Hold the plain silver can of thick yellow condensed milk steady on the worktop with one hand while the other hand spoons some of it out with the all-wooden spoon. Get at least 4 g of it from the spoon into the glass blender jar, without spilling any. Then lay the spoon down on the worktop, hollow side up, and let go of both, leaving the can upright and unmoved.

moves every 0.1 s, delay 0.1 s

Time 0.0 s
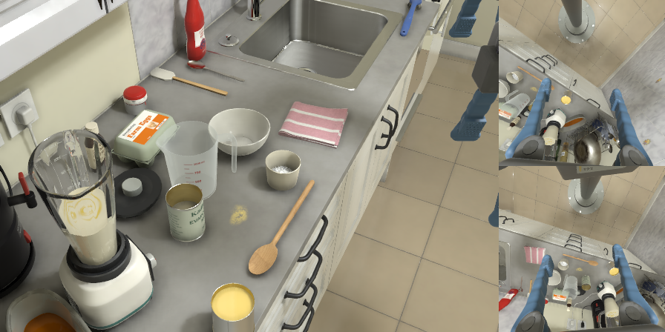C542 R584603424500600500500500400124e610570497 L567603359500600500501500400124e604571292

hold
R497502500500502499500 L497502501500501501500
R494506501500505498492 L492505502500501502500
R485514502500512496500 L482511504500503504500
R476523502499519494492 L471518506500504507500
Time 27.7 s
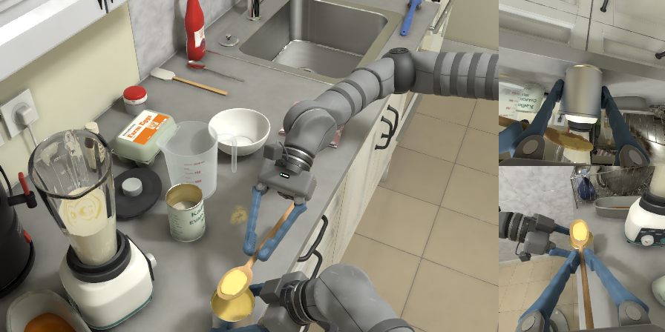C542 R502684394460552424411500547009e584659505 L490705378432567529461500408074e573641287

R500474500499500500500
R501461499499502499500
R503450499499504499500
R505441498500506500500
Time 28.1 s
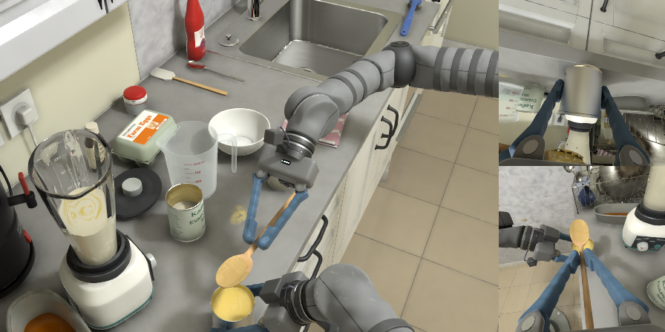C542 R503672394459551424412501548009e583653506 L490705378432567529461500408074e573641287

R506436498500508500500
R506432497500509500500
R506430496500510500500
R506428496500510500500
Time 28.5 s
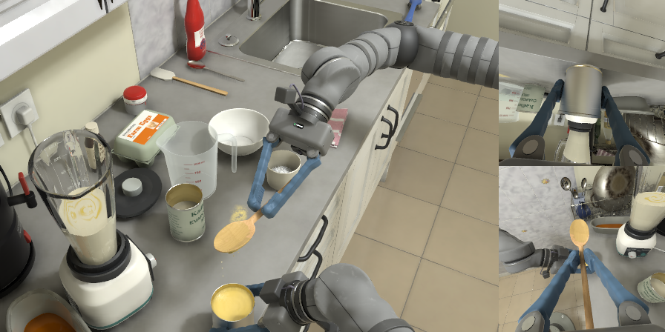C542 R505649393451551429418501557009e581640506 L490705378432567529461500408074e573641287

R504428496500511500500
R494431499500512500500
R481438502500513500500
R464454506500514500500
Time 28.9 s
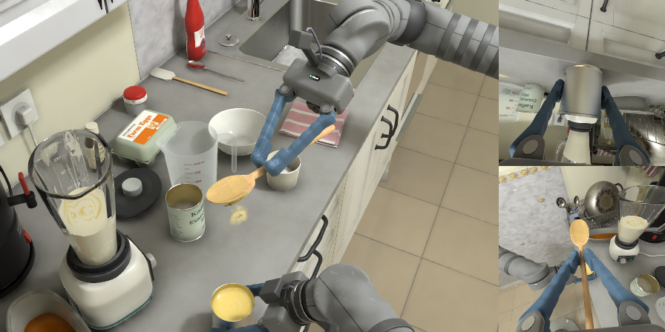C542 R503625392442551437427502568009e579624501 L490705378432567529461500408074e573641287

R450470509500513501500
R442486511500512501500
R440494513500511501500
R441500513500510501500
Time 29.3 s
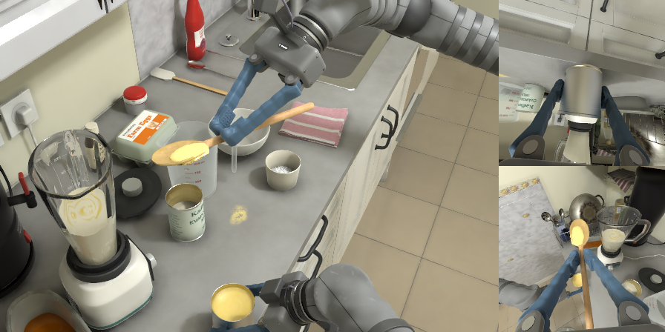C542 R485617396434552446437502578009e575617491 L490705378432567529461500408074e573641287

R442502512500510501500
R444503512500509501500
R446502511502509502500
R449501511508509504500
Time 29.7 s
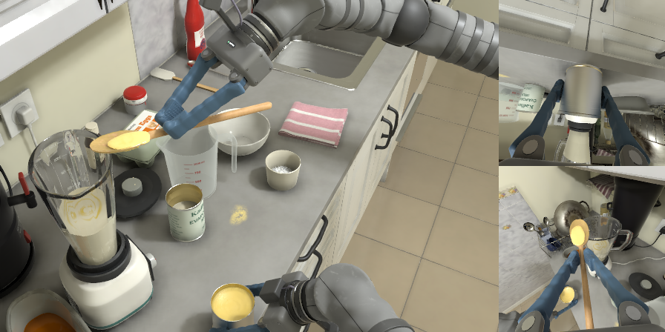C542 R465617400429552453446502584009e572616479 L490705378432567529461500408074e573641287

R454501509516510506500
R467500507526509509500
R480499505534507511500
R491497503538504511500
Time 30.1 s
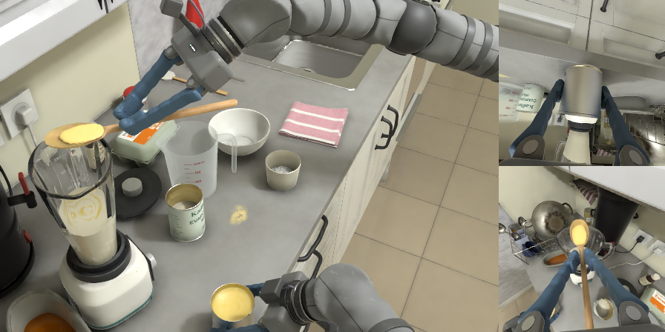C542 R453617403420555474455475586009e571609463 L490705378432567529461500408074e573641287

R496497502540502511500
R499498501540501511500
R499498501541500511500
R499499501540499511500
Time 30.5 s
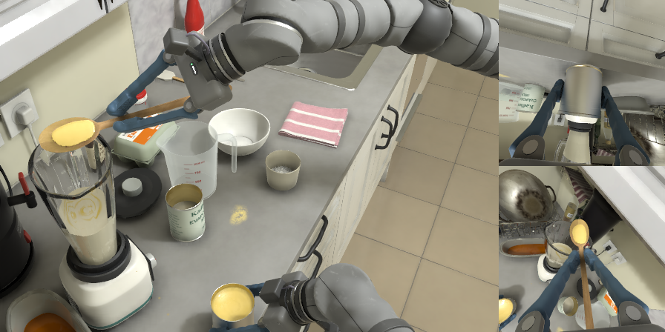C542 R452616403413549501463433564009e572604452 L490705378432567529461500408074e573641287

R499498500540497510500
R499499500539496510500
R499498501539495510500e505489490
R499499500538494510500e506489493
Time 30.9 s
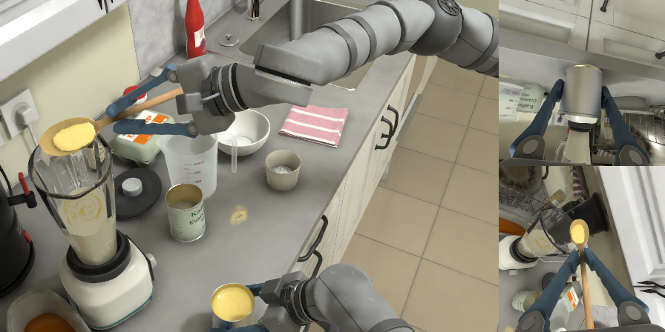C542 R451616403407533517471407523009e574601447 L490705378432567529461500408074e573641287

R499499501536494509500
R499500501528495506500
R500499501519496504500
R500500500510497502500
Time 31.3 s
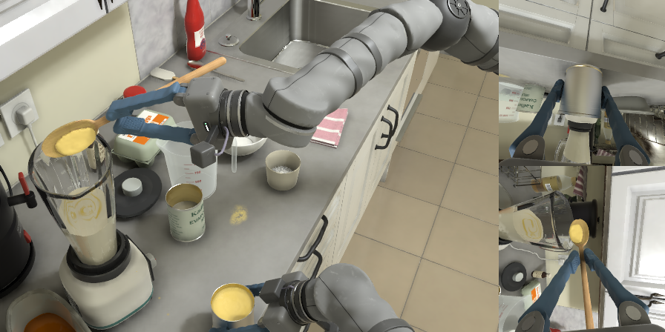C542 R451615404404517520480403486009e575598446 L490705378432567529461500408074e573641287

hold
hold
hold
hold
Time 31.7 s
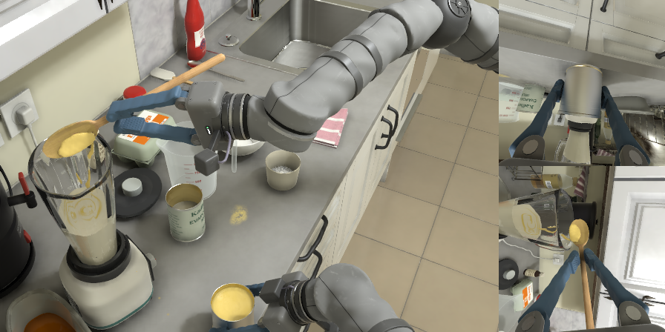C542 R451615404403516520481403482009e575598447 L490705378432567529461500408074e573641287

hold
hold
hold
hold
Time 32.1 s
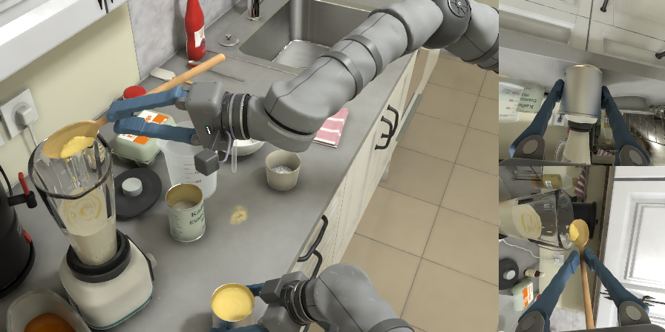C542 R451615404403516519481403483009e575598447 L490705378432567529461500408074e573641287

hold
hold
hold
hold
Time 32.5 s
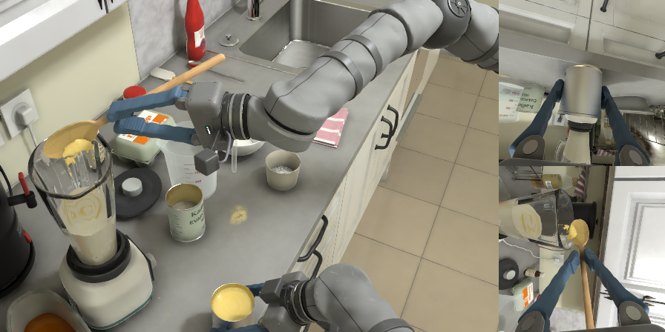C542 R451615404403516519481403483009e575598447 L490705378432567529461500408074e573641287

hold
hold
hold
hold
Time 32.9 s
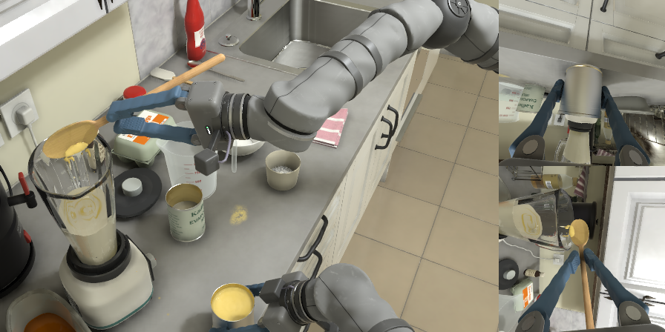C542 R451615404403516519481403483009e575598447 L490705378432567529461500408074e573641287

hold
hold
hold
hold
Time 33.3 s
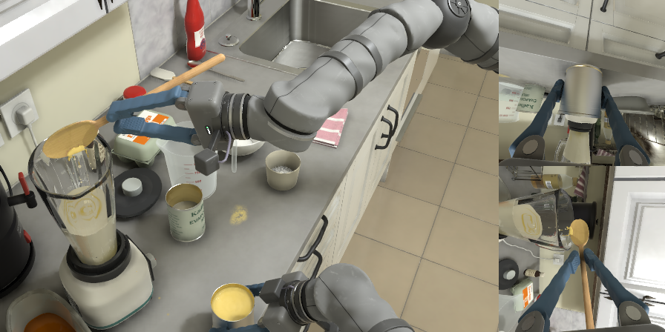C542 R451615404403516519481403483009e575598447 L490705378432567529461500408074e573641287

hold
hold
hold
hold
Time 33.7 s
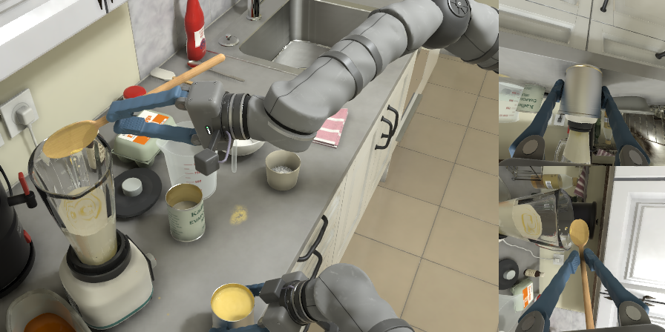C542 R451615404403516519481403483009e575598447 L490705378432567529461500408074e573641287

hold
hold
hold
hold
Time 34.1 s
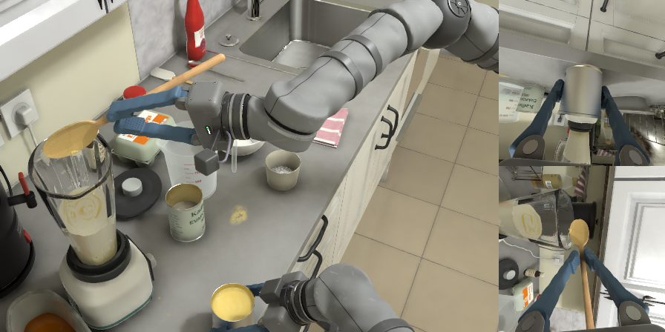C542 R451615404403516519481403483009e575598447 L490705378432567529461500408074e573641287

hold
hold
hold
hold
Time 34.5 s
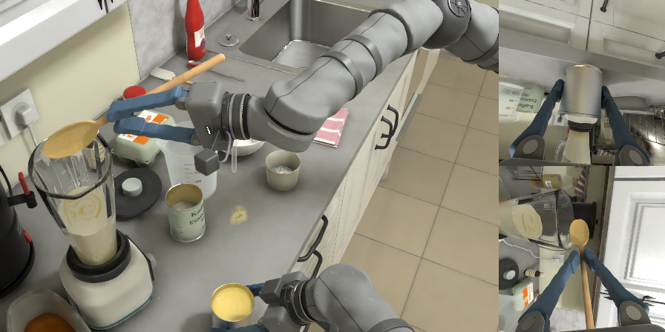C542 R451615404403516519481403483009e575598447 L490705378432567529461500408074e573641287

hold
hold
hold
hold
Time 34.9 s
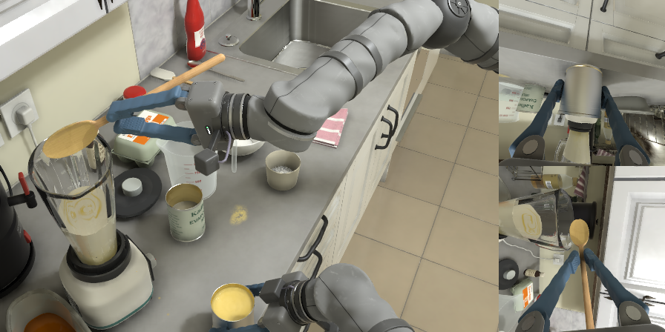C542 R451615404403516519481403483009e575598447 L490705378432567529461500408074e573641287

hold
hold
hold
hold
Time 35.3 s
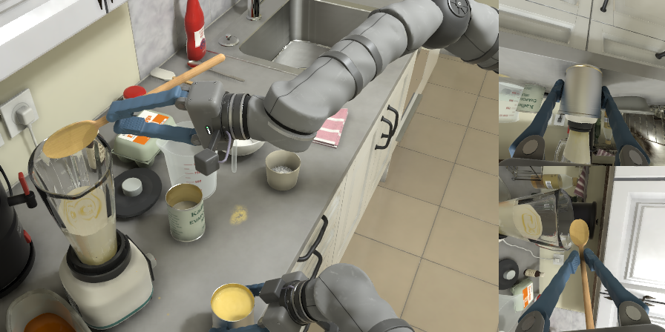C542 R451615404403516519481403483009e575598447 L490705378432567529461500408074e573641287

hold
hold
hold
hold
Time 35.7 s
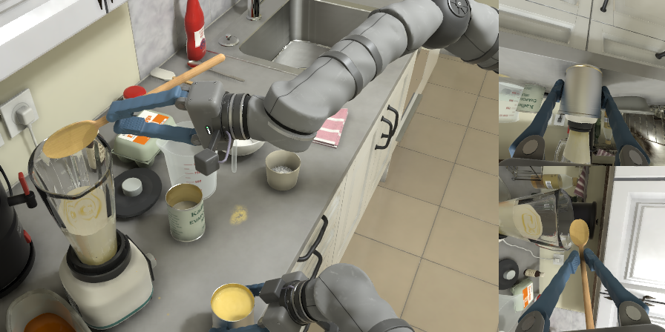C542 R451615404403516519481403483009e575598447 L490705378432567529461500408074e573641287

hold
hold
hold
hold
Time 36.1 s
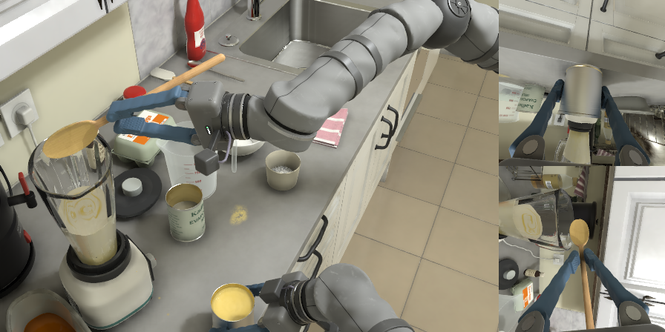C542 R451615404403516519481403483009e575598447 L490705378432567529461500408074e573641287

hold
hold
hold
hold
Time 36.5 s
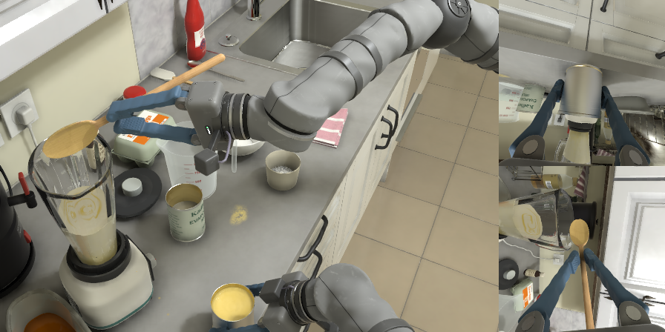C542 R451615404403516519481403483009e575598447 L490705378432567529461500408074e573641287

hold
hold
hold
hold
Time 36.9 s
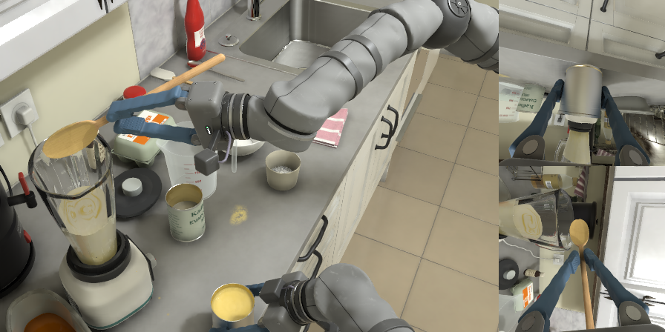C542 R451615404403516519481403483009e575598447 L490705378432567529461500408074e573641287

hold
hold
hold
hold
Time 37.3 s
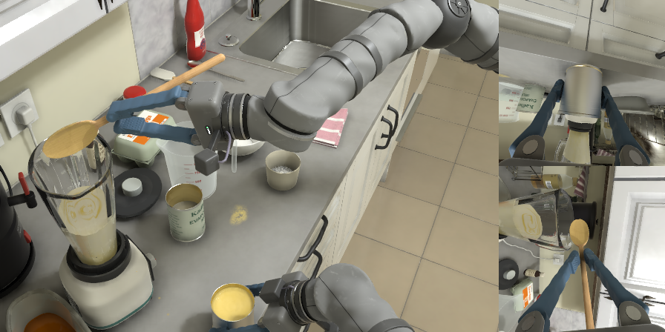C542 R451615404403516519481403483009e575598447 L490705378432567529461500408074e573641287

hold
hold
hold
hold
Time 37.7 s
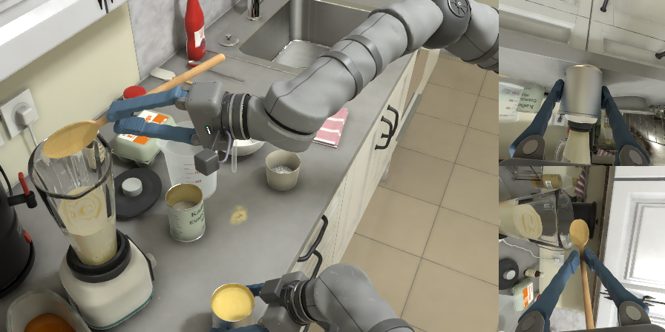C542 R451615404403516519481403483009e575598447 L490705378432567529461500408074e573641287

hold
hold
hold
R501499500497500500500
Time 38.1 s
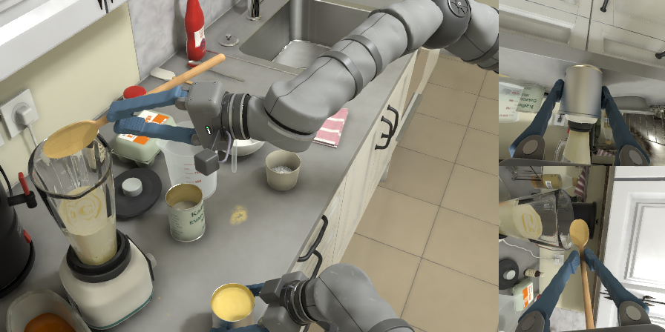C542 R451615404403516519481403483009e575598447 L490705378432567529461500408074e573641287

R501498499493499500500
R501498499484498498500
R500498499476497495500
R500500499467498492500
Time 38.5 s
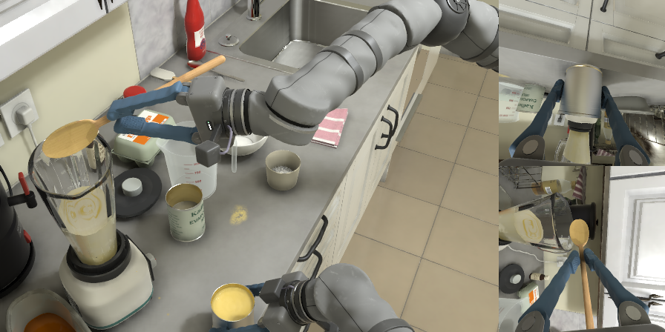C542 R451615403403521515479402498009e575598451 L490705378432567529461500408074e573641287

R500500499462499490500
R501500499460500488500
R502499499460501487500
R505499500460503485500
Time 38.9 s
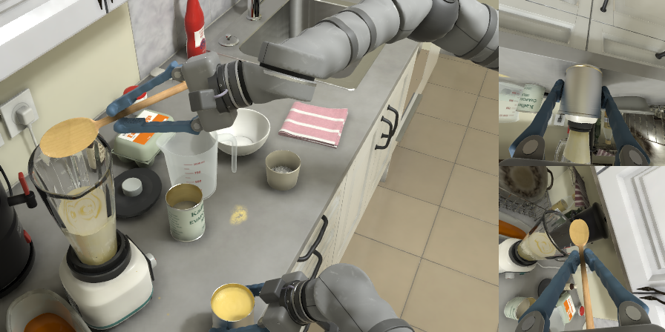C542 R451615403407538501466415542009e574601457 L490705378432567529461500408074e573641287

R509499501461504483500
R516500504462504482500
R524501507463503481500
R537501513465500481500
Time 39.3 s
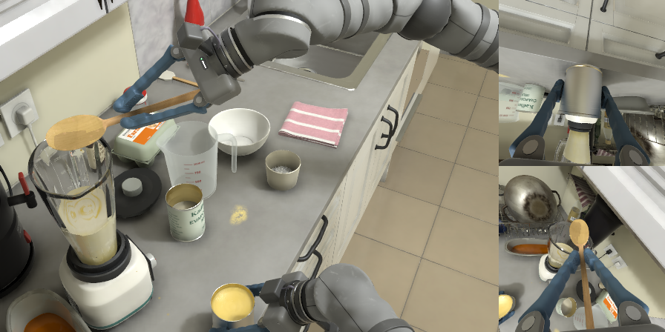C542 R456615404416553484455452575009e573602465 L490705378432567529461500408074e573641287

R549503518468497482500
R558510522475493484500
R561520523481489486500
R559534523488486488500
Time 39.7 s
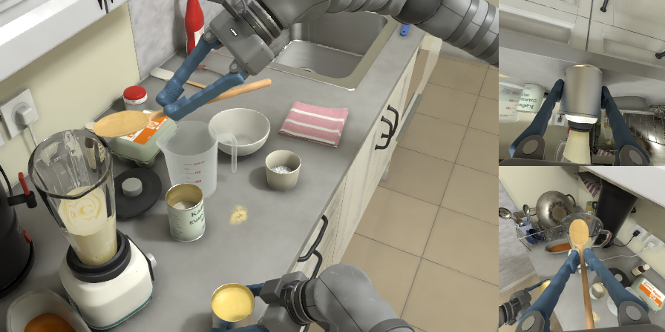C542 R474618411429558461445488583009e578608490 L490705378432567529461500408074e573641287

R556544524493485489500
R551553523497484491500
R548558522500483492500
R544563521503482494500
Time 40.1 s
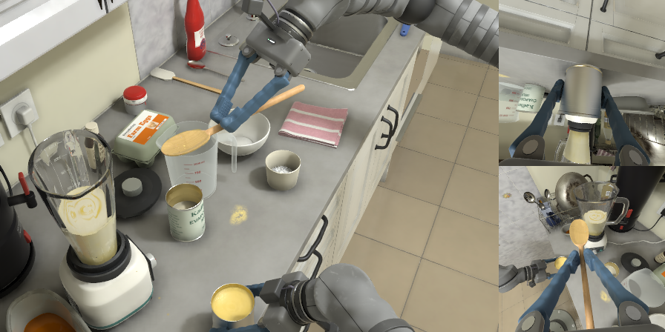C542 R493634419443562446431500572009e585621510 L490705378432567529461500408074e573641287

R541565520504482495500
R538568518505483496500
R534569517505485496500
R530569515504487497500
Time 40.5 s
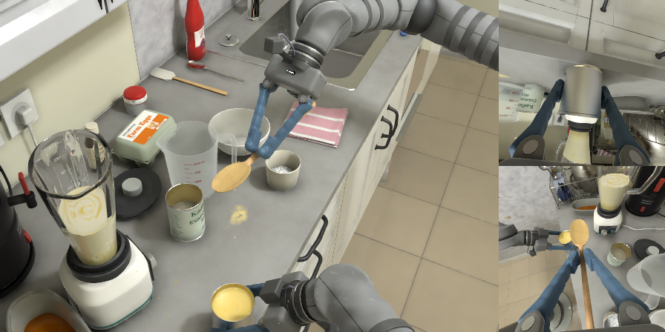C542 R506657425458567439418500557009e593632521 L490705378432567529461500408074e573641287

R525568513504489497500
R519566510503492498500
R513564507502495499500
R507560504501497500500
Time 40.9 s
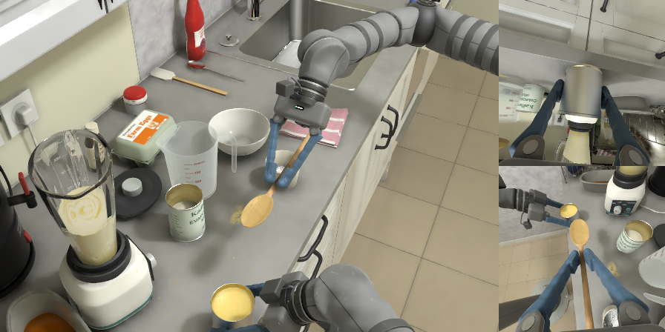C542 R513680429466571438412501548009e597643525 L490705378432567529461500408074e573641287

R503556502501499501500
R501550501
R500544500
R500538501e502514498
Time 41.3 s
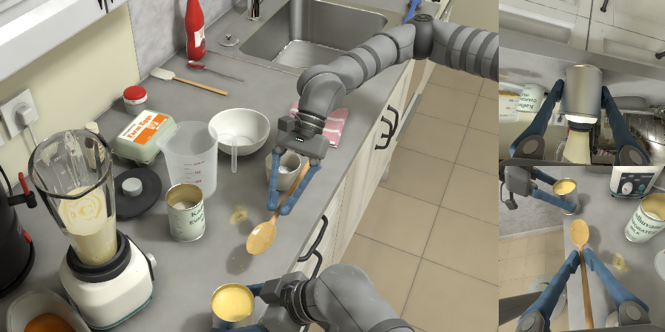C542 R514698430467571438412500547009e599651525 L490705378432567529461500408074e573641287

R500533500
R500526501
R500519500
R500513500
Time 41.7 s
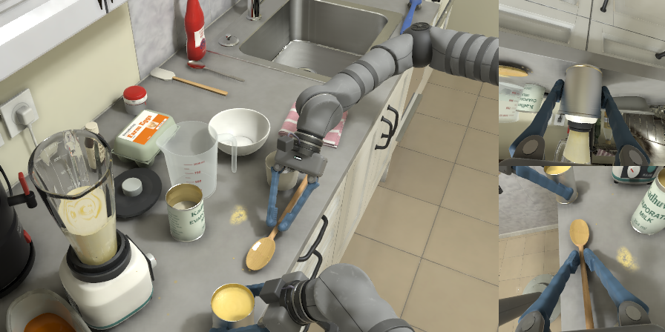C542 R514708430466571438412500547009e599655524 L490705378432567529461500408074e573641287

R500508500
hold
hold
hold
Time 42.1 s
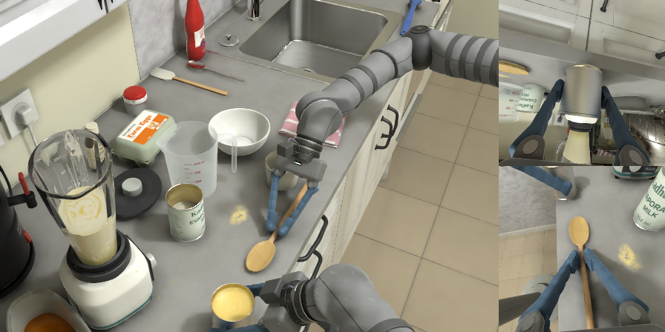C542 R514710430466571438412499547009e599656524 L490705378432567529461500408074e573641287

hold
hold
hold
hold
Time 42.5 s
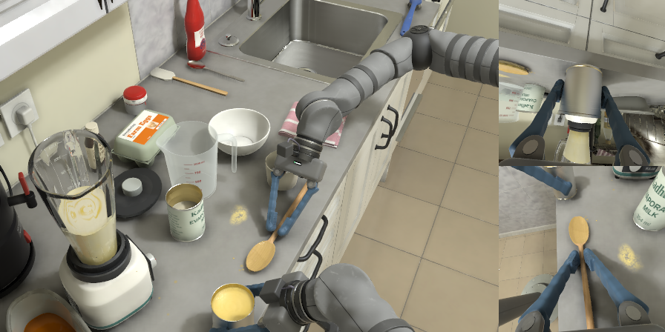C542 R514710430466571438412499547009e599656524 L490705378432567529461500408074e573641287

hold
hold
hold
hold
